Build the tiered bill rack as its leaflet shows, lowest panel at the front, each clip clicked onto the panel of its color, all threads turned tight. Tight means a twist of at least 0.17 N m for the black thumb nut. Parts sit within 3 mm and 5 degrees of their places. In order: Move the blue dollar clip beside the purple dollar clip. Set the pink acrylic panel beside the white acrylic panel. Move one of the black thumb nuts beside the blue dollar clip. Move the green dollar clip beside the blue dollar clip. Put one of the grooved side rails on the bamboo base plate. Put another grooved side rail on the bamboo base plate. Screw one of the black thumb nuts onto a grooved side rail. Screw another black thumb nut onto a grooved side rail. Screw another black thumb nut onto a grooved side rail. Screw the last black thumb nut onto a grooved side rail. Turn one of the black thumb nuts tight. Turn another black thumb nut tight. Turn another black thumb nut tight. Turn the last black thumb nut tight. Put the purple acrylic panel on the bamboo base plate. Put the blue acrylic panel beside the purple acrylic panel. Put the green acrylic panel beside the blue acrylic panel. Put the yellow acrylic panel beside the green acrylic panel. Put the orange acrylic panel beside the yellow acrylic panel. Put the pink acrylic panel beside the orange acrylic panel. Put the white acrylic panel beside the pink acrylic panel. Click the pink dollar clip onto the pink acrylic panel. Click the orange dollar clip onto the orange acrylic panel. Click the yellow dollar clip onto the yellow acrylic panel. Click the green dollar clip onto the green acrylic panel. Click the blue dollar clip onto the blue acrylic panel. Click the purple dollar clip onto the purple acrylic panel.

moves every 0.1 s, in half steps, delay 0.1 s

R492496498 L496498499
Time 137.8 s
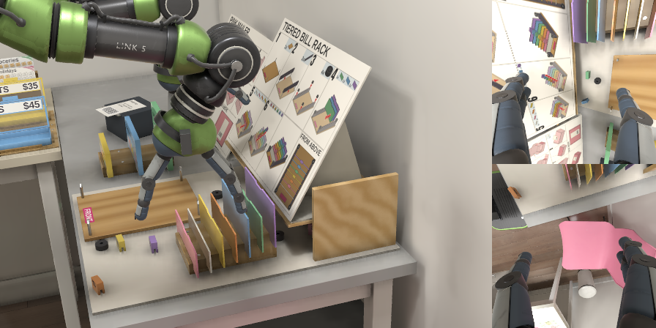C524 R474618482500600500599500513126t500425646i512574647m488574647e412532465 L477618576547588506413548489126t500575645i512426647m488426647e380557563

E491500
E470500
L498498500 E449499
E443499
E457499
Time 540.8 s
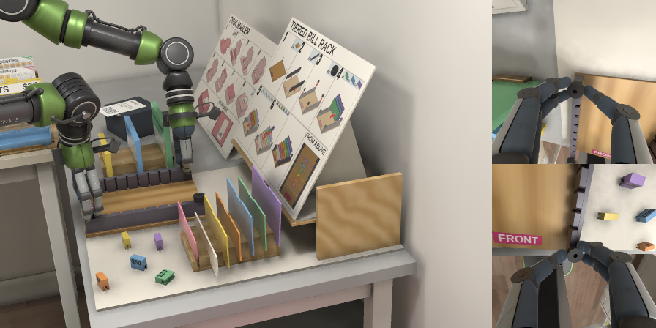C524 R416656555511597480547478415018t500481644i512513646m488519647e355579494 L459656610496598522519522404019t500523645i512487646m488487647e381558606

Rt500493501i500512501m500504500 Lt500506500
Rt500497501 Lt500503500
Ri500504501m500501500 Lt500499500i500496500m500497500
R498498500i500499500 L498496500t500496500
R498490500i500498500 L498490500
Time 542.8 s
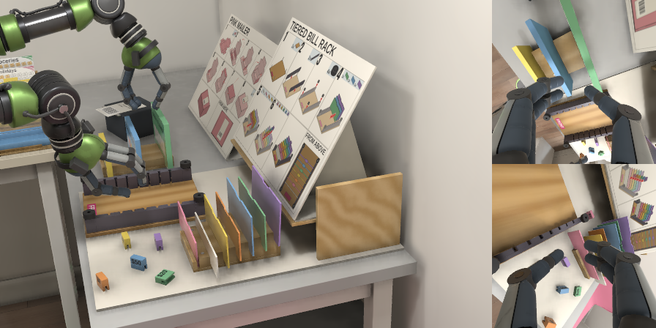C524 R441641550569565533569427499031t500476645i512523647m488524647e343578487 L434630638499600501599501488031t500524645i512477646m488476647e337578606

R560490487477418461500 L493498507498480498500
R560490487474418463500
R558490487470418464500
R558488487468418466500
R558486489466420468500
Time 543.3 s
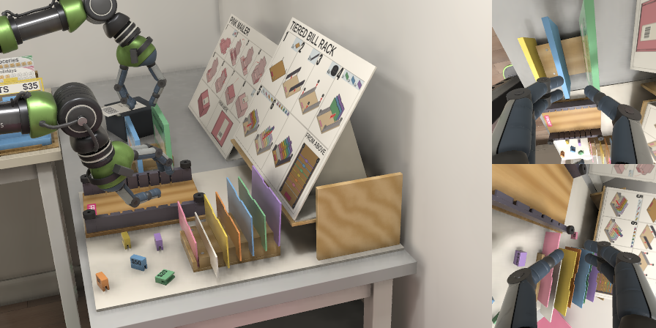C524 R455638548555555563530417547031t500476645i512523647m488524647e351579492 L433630640500600499600500501031t500524645i512477646m488476647e336578606

R558486489463420469500
R560486489461420471500
R560486489457420473500
R560486491455420474500
R559486493455420476500
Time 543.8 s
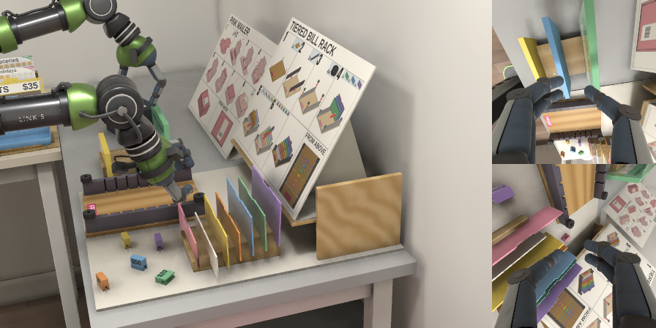C524 R468636546526566571475434571031t500476645i512523647m488524647e367578497 L433630640500600500600500500031t500524645i512477646m488476647e336578605

R559484493452420478500
R559484493450422480500
R559484495446422481500
R557484495444422483500
R557484495443424485500
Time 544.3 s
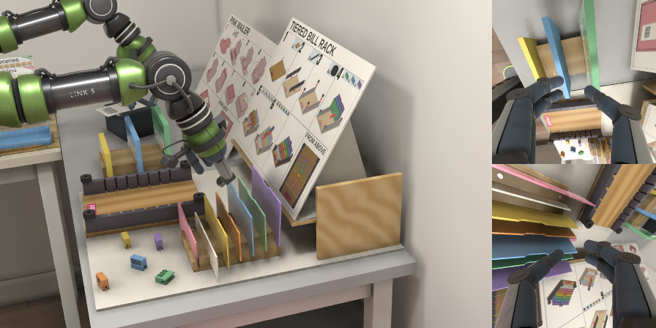C524 R479634545502585553430463561031t500476645i512523647m488524647e383574502 L433630640500600500600500500031t500524645i512477646m488476647e336578605

R557484497441424487500
R557486497439426489500
R555486497437426488500
R553486496437428490500
R551488498438430492500
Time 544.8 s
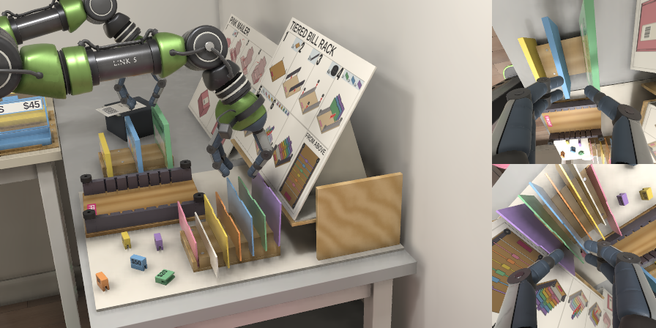C524 R493631543493600503402493516031t500476645i512523647m488524647e401565513 L433630640500600500600500500031t500524645i512477646m488476647e336578605

R547492498444440495500
R539498497452450496500
R526504499464464496500
R514508498478476497500
R504510499
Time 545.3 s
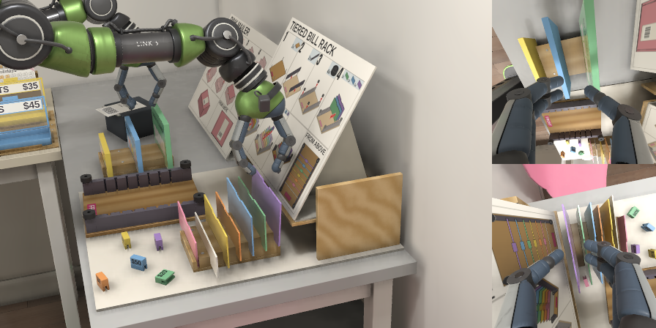C524 R503631542503593465403495478031t500476645i512523647m488524647e408558520 L433630640500600500600500500031t500524645i512477646m488476647e336578605

R500508498496496500500
hold
hold
hold
hold
hold
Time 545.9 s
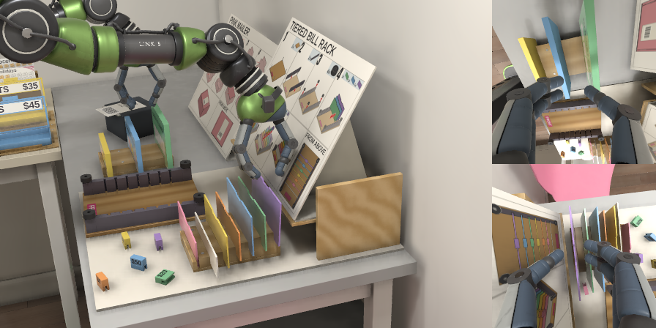C524 R503632541504592462403494475031t500476645i512523647m488524647e409557521 L433630640500600500600500500031t500524645i512477646m488476647e336578605

hold
R496498498 L498500498
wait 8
R498500498500500502500t500502500i500497500m500497500
R499506496500500504500t500505500i500495500m500495500
R499514496499500508500i500495500
R499520496499500512500t500505500i500495500m500495500
R499520496499500510500t500505500i500495500m500495500
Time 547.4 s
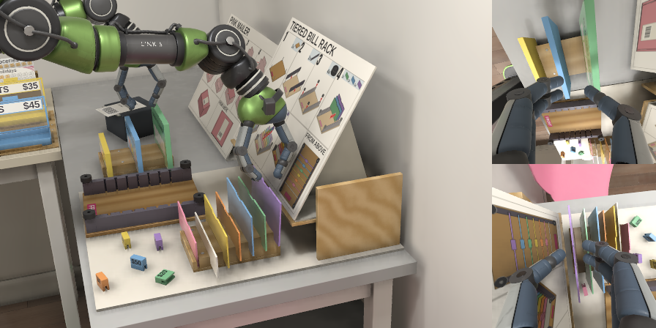C524 R503634541501592461404491475022t500480645i512519647m488519647e412554522 L433630640500600500600500500031t500524645i512477646m488476647e336578605

R497520496t500502500i500498500m500498500
R496518498500500502500t500506498i500495498m500495498
R496516498t500502500i500498500m500498500
R496512500t500509497i500493498m500493498
R498508500t500515493i500487495m500488495
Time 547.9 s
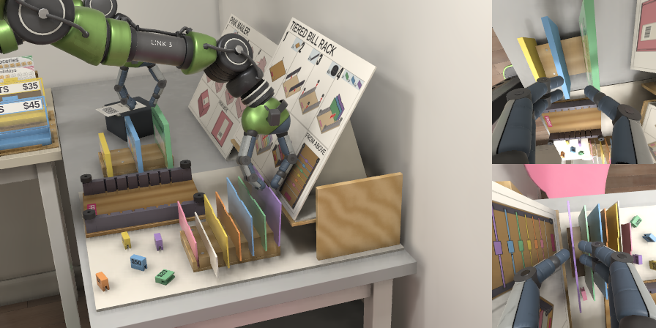C524 R503639541497592461404487476011t500486645i512514646m488514646e416549524 L433630640500600500600500500031t500524645i512477646m488476647e336578605

Rt500521489i500483493m500483493
Rt500494503i500504502m500504502
R496498498t500490505i500507503m500506503
Rt500488505i500508503m500507503
Rt500491504i500505502
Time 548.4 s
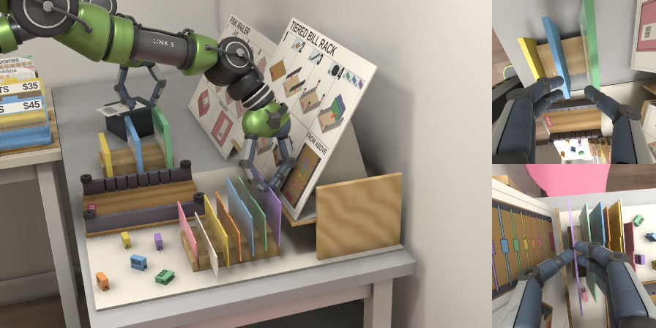C524 R503640541498592461404487475008t500487645i512513646m488512646e417548524 L433630640500600500600500500031t500524645i512477646m488476647e336578605

Rt500494502i500501500m500501501
Rm500499500
Rt500502499i500498499
Rt500504498
hold
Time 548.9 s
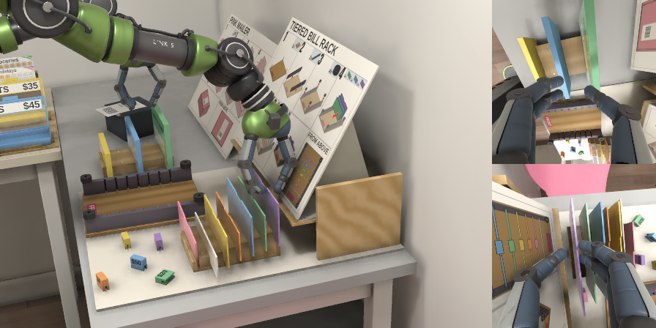C524 R503640541498592461404487475017t500480647i512515647m488514647e417548524 L433630640500600500600500500031t500524645i512477646m488476647e336578605

Rt500508499i500495500m500494500
Rt500506500
Rt500505500i500495500m500494500
Rt500506500i500495500m500494500
Rt500506500i500495500m500499500
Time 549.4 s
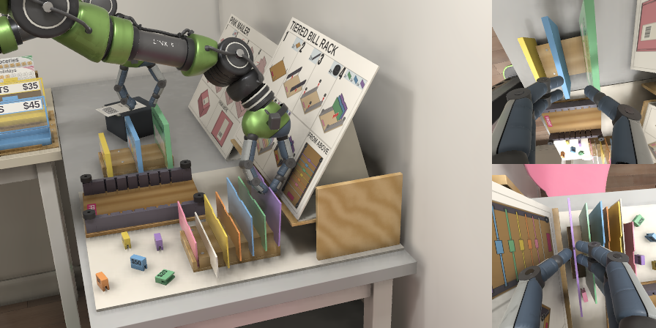C524 R503640541498592461404487475004t500489646i512510647m488510647e417548524 L433630640500600500600500500031t500524645i512477646m488476647e336578605

Ri500495500m500499499
R496494498t500507496i500494497m500492496
R496486498t500514491i500488493m500485493
R496468498t500519488i500483491m500481491
R496442498i500485492m500483492
